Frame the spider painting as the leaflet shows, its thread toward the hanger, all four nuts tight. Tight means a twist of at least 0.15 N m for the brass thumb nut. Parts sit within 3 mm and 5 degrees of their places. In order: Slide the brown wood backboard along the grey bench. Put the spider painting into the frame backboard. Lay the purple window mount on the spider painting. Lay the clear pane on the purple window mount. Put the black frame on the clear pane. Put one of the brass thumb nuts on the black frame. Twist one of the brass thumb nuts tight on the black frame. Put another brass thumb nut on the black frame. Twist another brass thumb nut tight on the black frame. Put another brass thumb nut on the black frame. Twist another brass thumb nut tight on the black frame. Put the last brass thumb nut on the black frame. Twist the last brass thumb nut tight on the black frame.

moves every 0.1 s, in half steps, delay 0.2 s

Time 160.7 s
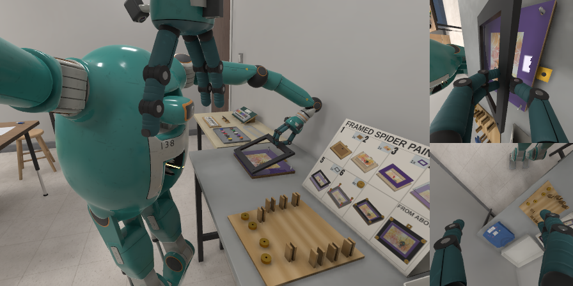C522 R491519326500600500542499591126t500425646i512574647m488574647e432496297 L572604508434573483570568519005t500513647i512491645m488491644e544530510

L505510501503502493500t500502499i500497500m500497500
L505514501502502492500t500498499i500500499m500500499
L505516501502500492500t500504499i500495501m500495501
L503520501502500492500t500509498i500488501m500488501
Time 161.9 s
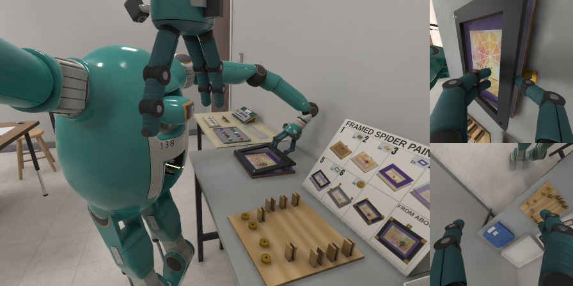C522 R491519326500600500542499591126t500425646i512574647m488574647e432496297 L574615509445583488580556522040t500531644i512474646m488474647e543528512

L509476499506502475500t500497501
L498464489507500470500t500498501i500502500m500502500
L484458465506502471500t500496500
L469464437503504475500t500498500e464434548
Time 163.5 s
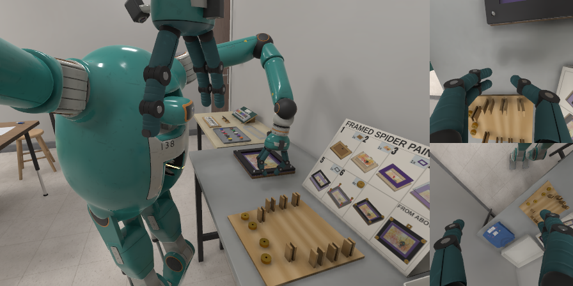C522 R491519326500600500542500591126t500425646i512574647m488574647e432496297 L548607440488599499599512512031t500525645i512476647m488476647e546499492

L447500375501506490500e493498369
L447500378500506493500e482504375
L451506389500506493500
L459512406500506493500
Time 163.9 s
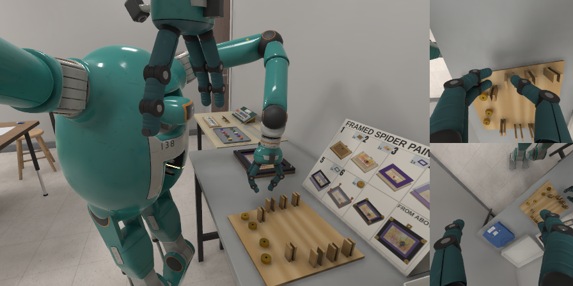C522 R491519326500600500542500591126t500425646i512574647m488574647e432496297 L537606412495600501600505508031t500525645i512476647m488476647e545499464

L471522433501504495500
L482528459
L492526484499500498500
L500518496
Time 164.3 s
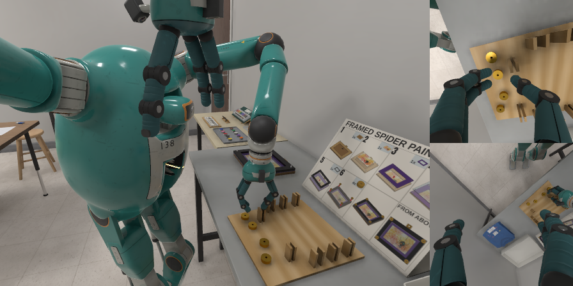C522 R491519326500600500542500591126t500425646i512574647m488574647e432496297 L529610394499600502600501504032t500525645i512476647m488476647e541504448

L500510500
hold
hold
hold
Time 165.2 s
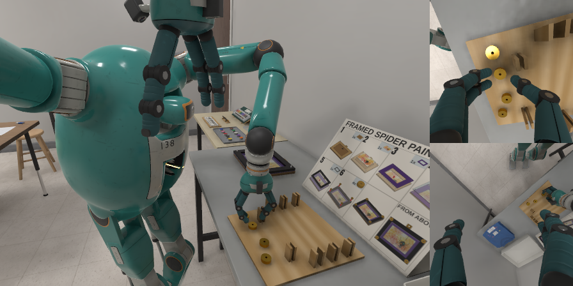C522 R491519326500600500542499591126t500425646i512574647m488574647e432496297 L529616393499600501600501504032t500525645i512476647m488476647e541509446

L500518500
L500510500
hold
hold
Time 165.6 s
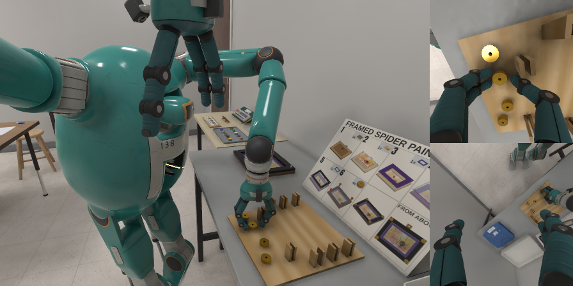C522 R491519326500600500542499591126t500425646i512574647m488574647e432496297 L529622393500600500600500504032t500525645i512476647m488476647e541512445

Lt500495500i500505500m500505500
hold
Li500505500m500505500
Lt500495500i500505500m500505500
Li500505500m500505500
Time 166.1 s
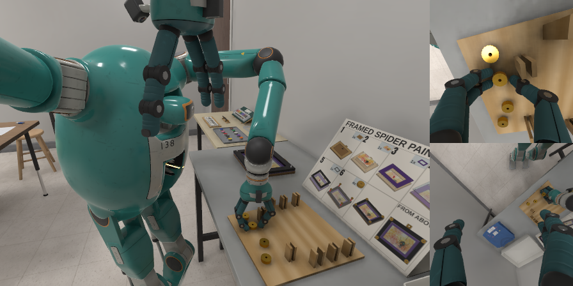C522 R491519326500600500542499591126t500425646i512574647m488574647e432496297 L529622393500600500600500504024t500521645i512479647m488480647e541512445

Lt500499500i500501500m500501500
Lt500494498i500504498m500505498
Lt500488495i500509496m500509496
Lt500484493i500512495m500513495
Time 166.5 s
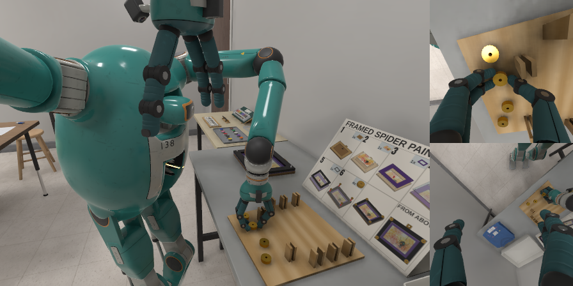C522 R491519326500600500542499591126t500425646i512574647m488574647e432496297 L529622393500600500600500504019t500518646i512482647m488482647e541512445

L500500500
Lt500484493i500512496m500513495
Lt500485494
hold
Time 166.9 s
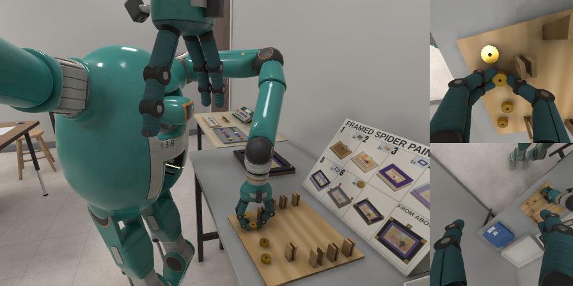C522 R491519326500600500542499591126t500425646i512574647m488574647e432496297 L529622393500600500600500504016t500517644i512484646m488483646e541512445

hold
L500490500
L500478500
L501462502
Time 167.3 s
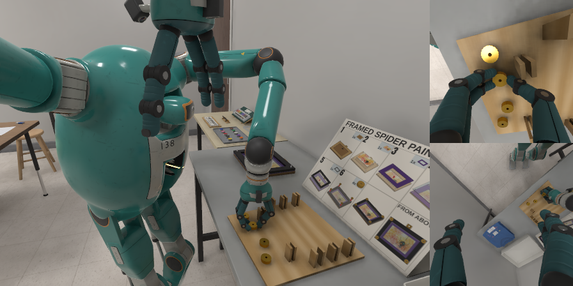C522 R491519326500600500542499591126t500425646i512574647m488574647e432496297 L529621393500600500600500504016t500517645i512484646m488483646e541512445

L501448506500498500500
L506444522500492500500
L510450543500484500500
L515468575501474502500
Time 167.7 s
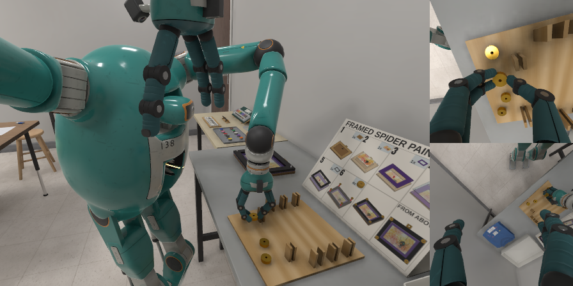C522 R491519326500600500542499591126t500425646i512574647m488574647e432496297 L530611395500600500600500507016t500517645i512484646m488483646e542504449

L519484601501466502500e514460576
L523496619501460502500
L524498624502456499500
L524502628502456499500e512494619
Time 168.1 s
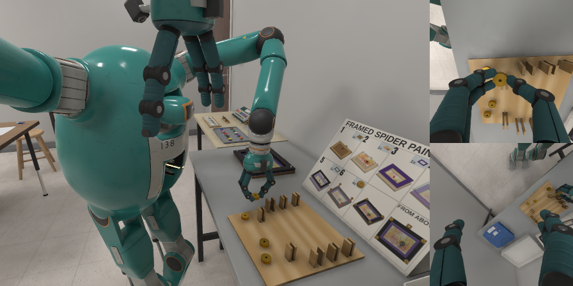C522 R491519326500600501542499591126t500425646i512574647m488574647e432496297 L533606415500600500595500530016t500517645i512484646m488483646e545495466

L524502628501456502500e506516644
L524504628501454502500e493530659
L526500627502454499500e475526656
L522506620502458499500e462526638
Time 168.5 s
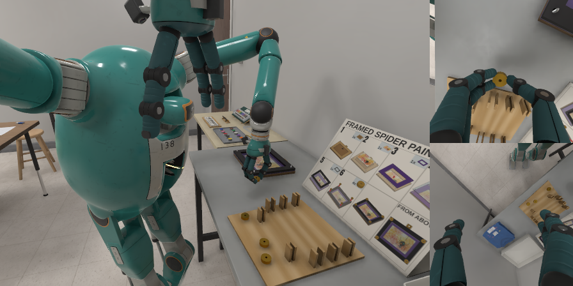C522 R491519326500600501542499591126t500425646i512574647m488574647e432496297 L538607443500600500580500561016t500517645i512484646m488483646e545497496

L522508609500462500500e453520620
L518512587500470500500
L511520561503480501500
L507518531502488499500
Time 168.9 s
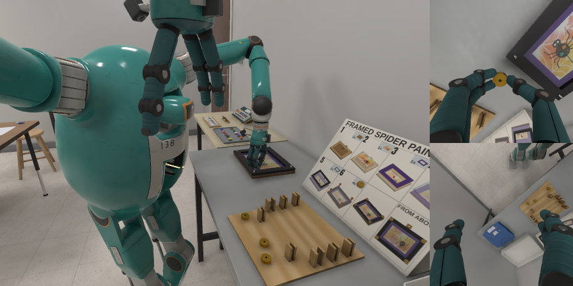C522 R491519326500600500542499591126t500425646i512574647m488574647e432496297 L542609466500600500560500580016t500517645i512484646m488483646e536501521

L505512511
L499506503
hold
hold
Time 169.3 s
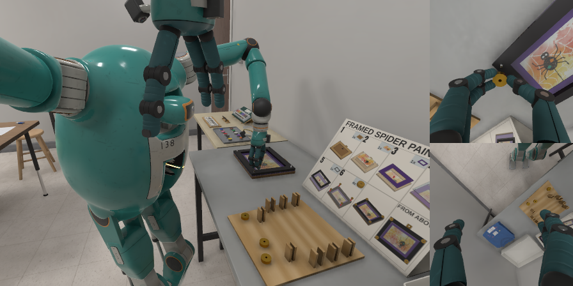C522 R491519326500600501542499591126t500425646i512574647m488574647e432496297 L543612470500600501555500583016t500517645i512484646m488483646e535503524

hold
L496504505
L489506509499500503500
L484508512498500504500e491512520
L484510512497500502500e488516523
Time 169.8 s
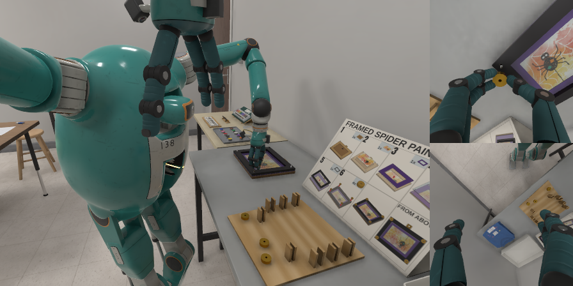C522 R491519326500600500542499591126t500425646i512574647m488574647e432496297 L542612471500600501556500583016t500517645i512484646m488483646e535503525

L490512511
L499508503
L500510500
L499508498
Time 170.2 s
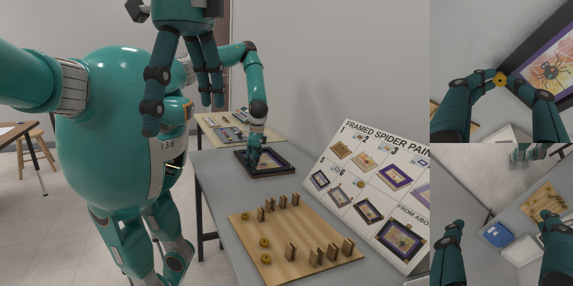C522 R491519326500600500542499591126t500425646i512574647m488574647e432496297 L540614473499600499555502583016t500517645i512484646m488483646e533505527

hold
hold
hold
L500502500500514500500t500486494i500510497m500512496
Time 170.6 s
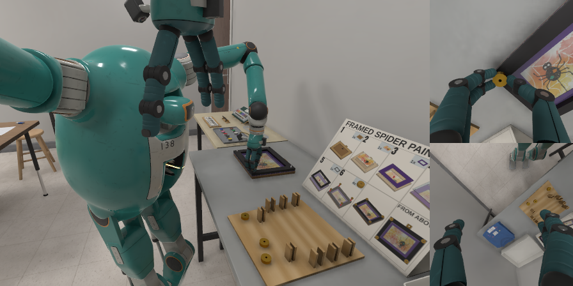C522 R491519326500600500542499591126t500425646i512574647m488574647e432496297 L540616473498600499556502583016t500517645i512484646m488483646e534506527

L500502500500540500500t500487495i500509497m500511496
L501502502500564500500t500488495
L501502502499580498500t500489496m500510497
L503500501497586499500i500508498
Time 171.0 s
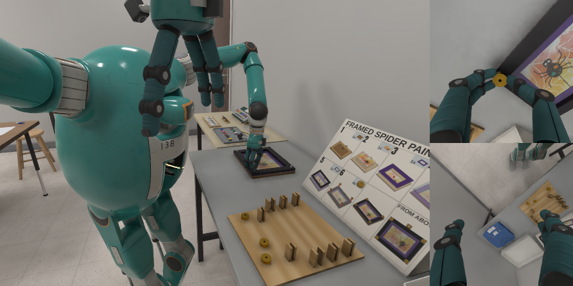C522 R491519326500600500542499591126t500425646i512574647m488574647e432496297 L540616473498600499571502571016t500517645i512484646m488483646e534506527

L502500499497588499500
L502502499499590498500m500509497
L502500499499590498500
L502500499499590498500t500490496
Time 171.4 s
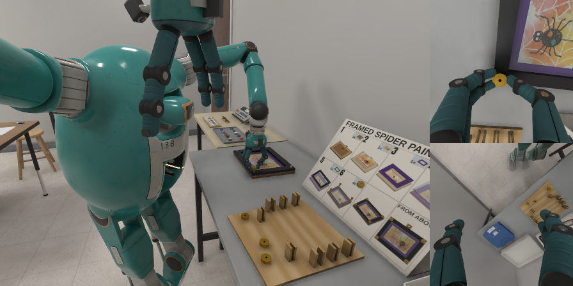C522 R491519326500600500542499591126t500425646i512574647m488574647e432496297 L540616473498600499599502515016t500517645i512483646m488483646e534506526

L502502499499590498500
L500502500499590498500
L500500500497590499500
L500500500497590499500
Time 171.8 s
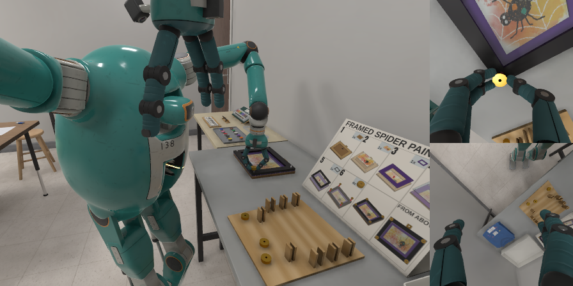C522 R491519326500600500542499591126t500425646i512574647m488574647e432496297 L541616473498600500587501450016t500517645i512483647m488483646e535505526

L502502499499588498500
L501502497499590498500
L499500498497590499500
L499502498497590499500
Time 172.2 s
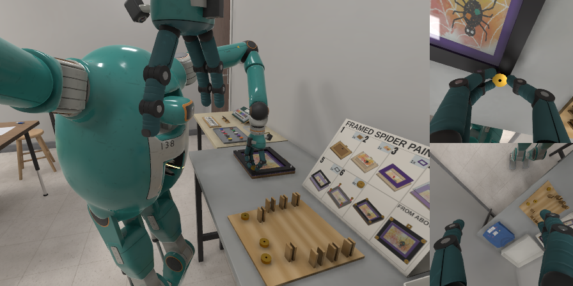C522 R491519326500600500542499591126t500425646i512574647m488574647e432496297 L541616473498600500538500407016t500517645i512483647m488483646e535505525

L500502500498590497500
L499500498499590498500
L499500498497590499500
L499502498497590499500
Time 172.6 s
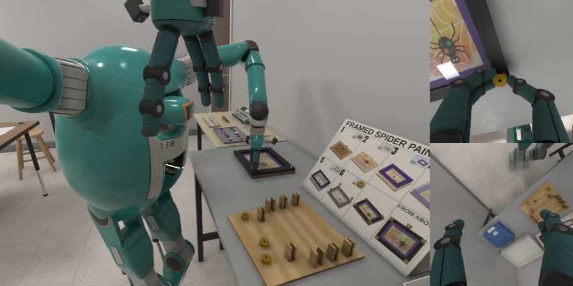C522 R491519326500600500542499591126t500425646i512574647m488574647e432496297 L540616473499600499472499404016t500517645i512483647m488483646e535504525

L500502500499590498500
L500502500499590498500
L497500499499588498500
L497500499497590499500
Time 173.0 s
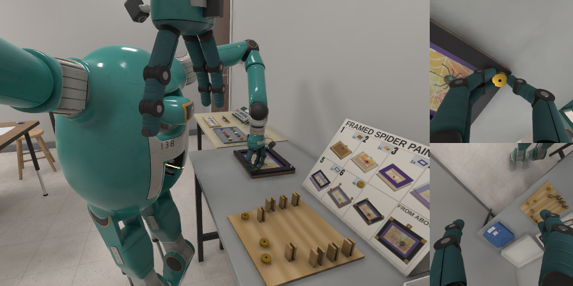C522 R491519326500600500542499591126t500425646i512574647m488574647e432496297 L540616472499600499418498442016t500517645i512483647m488483646e535504524

L498502501497590499500
L501500502499590498500
L498500501499590498500
L498502501499590498500
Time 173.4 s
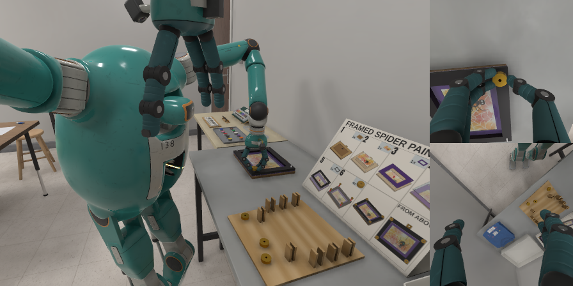C522 R491519326500600500542499591126t500425646i512574647m488574647e432496297 L540616472498600498400499505016t500517645i512483647m488483646e536503523

L498502501499588498500
L499500503499588498500
L499500503499590498500
L498502501499590498500
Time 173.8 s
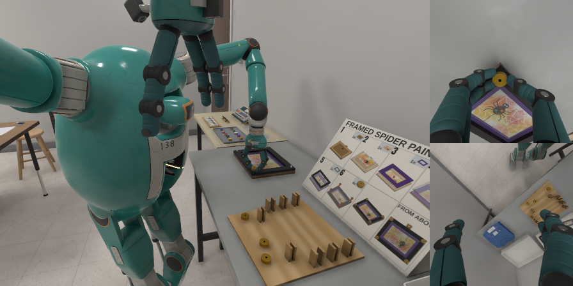C522 R491519326500600500542499591126t500425646i512574647m488574647e432496297 L540616473499600499425500566016t500517645i512483647m488483646e536502523

L498502501500576500500
L498502501500542500500
hold
hold
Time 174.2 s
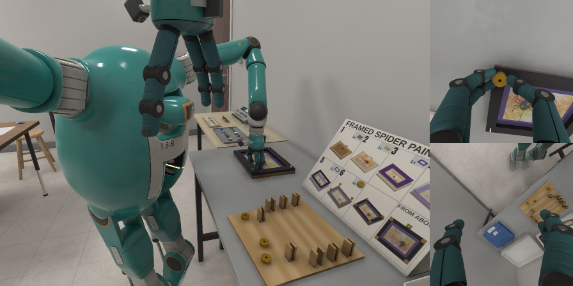C522 R491519326500600500542499591126t500425646i512574647m488574647e432496297 L540616473498600499474500596016t500517645i512483647m488483646e536501521

hold
Lt500494498i500505498m500506498
L500500500500498500500t500499500i500501500m500501500
L500498500500496500500t500501500i500499500m500499500e497506507
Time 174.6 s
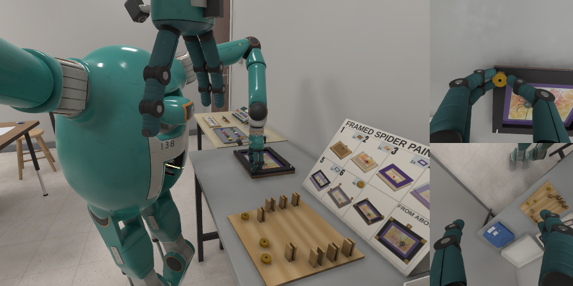C522 R491519326500600500542499591126t500425646i512574647m488574647e432496297 L540616473499600499475501597017t500517645i512483647m488483646e536501522

L500498500500492500500t500502500i500497500m500498500e494510513
L500496500501474502500t500503500i500496500m500496500e490516522
L500494500501450502500t500503500
L499496498501420502500
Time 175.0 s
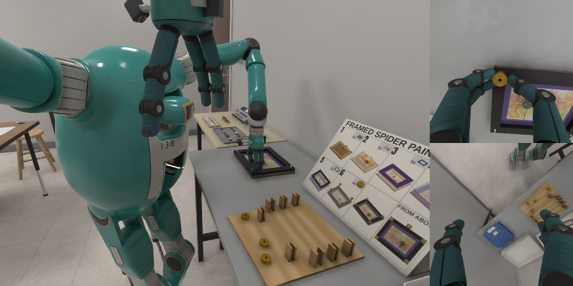C522 R491519326500600500542499591126t500425646i512574647m488574647e432496297 L540616473498600499466500594022t500519645i512480647m488480647e535503524

L498496497501396502500i500498500
L499498498501384502500t500501500
L499500498501380502500t500502500e497506507
L501500497501382502500
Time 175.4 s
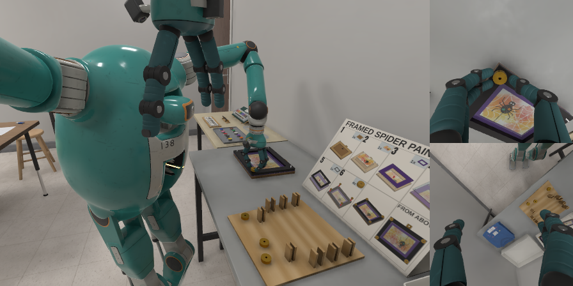C522 R491519326500600501542499591126t500425646i512574647m488574647e432496297 L540615473498600499413499550027t500522645i512478647m488478647e534506527

L501500497501384502500
L499500498501382502500e499506503
L501500497501382502500
L503500498502382503500
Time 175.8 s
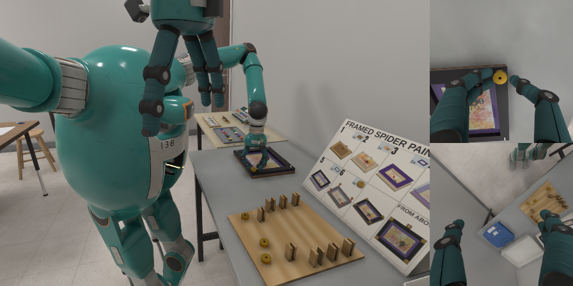C522 R491519326500600500542499591126t500425646i512574647m488574647e432496297 L539615472499600498406498465029t500523645i512477647m488478647e533507528

L503500501502382503500
L502500499504382502500e499508503
L502500499503382501500
L502500499501382502500e498502501
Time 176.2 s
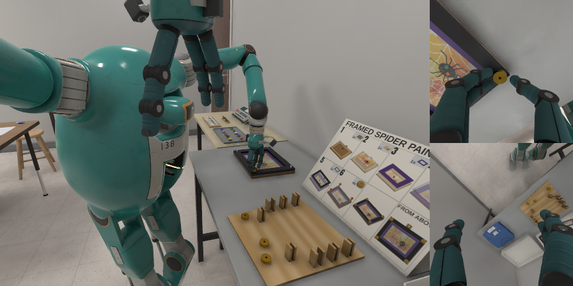C522 R491519326500600500542500591126t500425646i512574647m488574647e432496297 L540615472499600499467499406029t500523645i512477647m488478647e533509529

L501502502501382502500
L503500501501382502500
L501500502502382503500
L501500502502382503500e499504503
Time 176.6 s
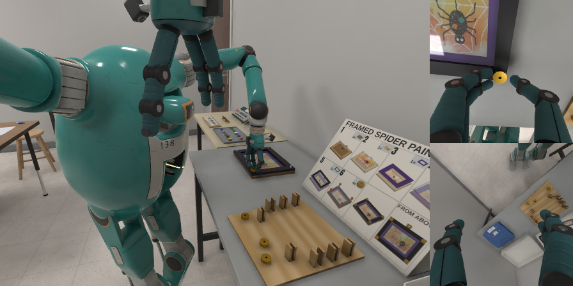C522 R491519326500600500542499591126t500425646i512574647m488574647e432496297 L540615472499600499551499414029t500523645i512477647m488478647e532510530

L501500502504380502500
L499502503504382502500
L499502503501382502500e496506505
L499504503501384502500
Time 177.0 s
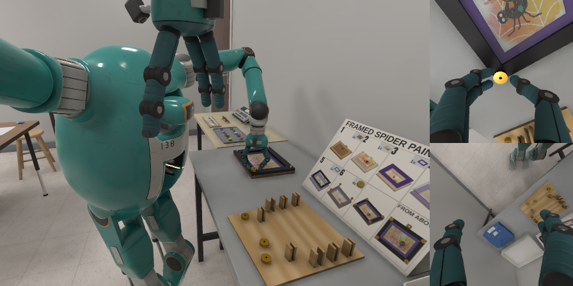C522 R491519326500600500542499591126t500425646i512574647m488574647e432496297 L541615472498600500599502484029t500523645i512477647m488478647e532512531

L498506501501392502500
L500504500501430502500
L500502500500474500500
hold
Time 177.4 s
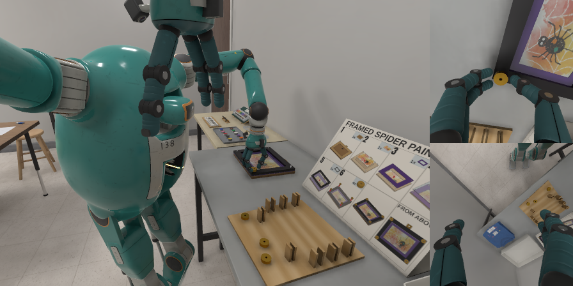C522 R491519326500600500542499591126t500425646i512574647m488574647e432496297 L540616473498600499584502553029t500523645i512477647m488478647e531514532

hold
hold
L503506501
L505510501
L504510502
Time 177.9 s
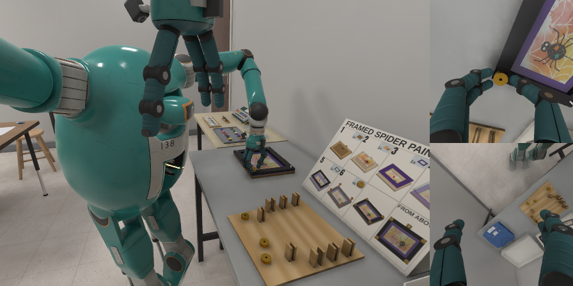C522 R491519326500600500542499591126t500425646i512574647m488574647e432496297 L541616473499600499583501555029t500523645i512477647m488478647e531514532

hold
hold
L498498501i500501500
L498494501t500498500i500504499m500503499
L500492500t500494498i500506498m500506498
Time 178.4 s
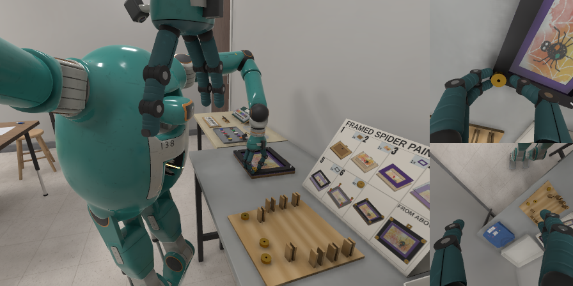C522 R491519326500600500542499591126t500425646i512574647m488574647e432496297 L541617473499600499583501555028t500523645i512477647m488478647e532514532

Lt500490497i500509497m500508498
Lt500491497m500508498
Li500506498m500507498
Lt500495499i500505499
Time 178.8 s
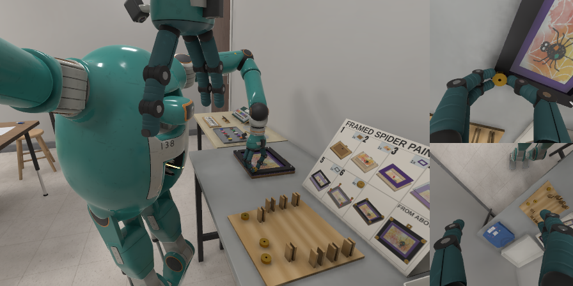C522 R491519326500600500542499591126t500425646i512574647m488574647e432496297 L541616473499600499583502555018t500517643i512483645m488482646e531514532

L500500500500504500500
L500500500500526500500
L502500499500554500500t500494498i500506498m500507498
L502500499499582498500
L502500499499600498500m500508498e505492492
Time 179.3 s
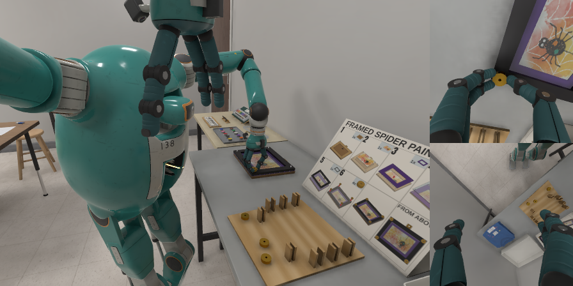C522 R491519326500600500542499591126t500425646i512574647m488574647e432496297 L541616473498600500593502538018t500517644i512483646m488482646e532514532

L500500500499608498500t500493498
L500500500499608498500i500506499
L499500498499608498500
L499500498499610498500e505492492
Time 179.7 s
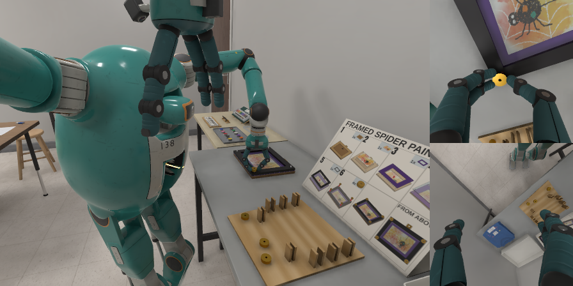C522 R491519326500600500542499591126t500425646i512574647m488574647e432496297 L541616473499600500593501463017t500517644i512484645m488482646e532513531

L499500498499610498500
L498500501497608499500
L498500501497610499500e502492496
L498500501499608498500
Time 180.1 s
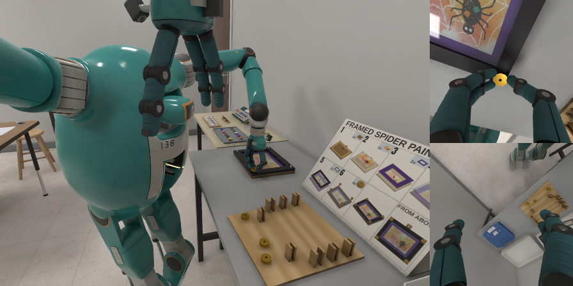C522 R491519326500600500542499591126t500425646i512574647m488574647e432496297 L541616472499600500537500407017t500518645i512484646m488483646e533512530

L497500499498608497500
L498500501498610497500
L498500501499610498500e503490493
L498500501499610498500
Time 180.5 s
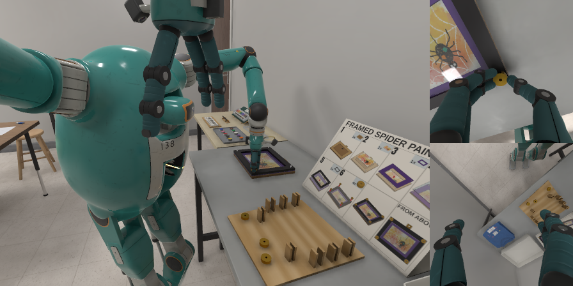C522 R491519326500600500542499591126t500425646i512574647m488574647e432496297 L540616472500600499458499409017t500518645i512484646m488483646e533510529

L498500501499610498500
L498500501499610498500e503492493
L498500501499608498500
L499500503499610498500
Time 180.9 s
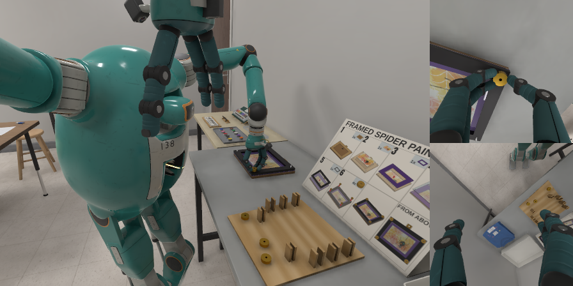C522 R491519326500600500542499591126t500425646i512574647m488574647e432496297 L540616472500600499405499467017t500518645i512484646m488483646e534508528

L501500502499610498500
L501500502500610500500t500491496m500505498e504488491
L501500502500608500500
L501500502497608499500
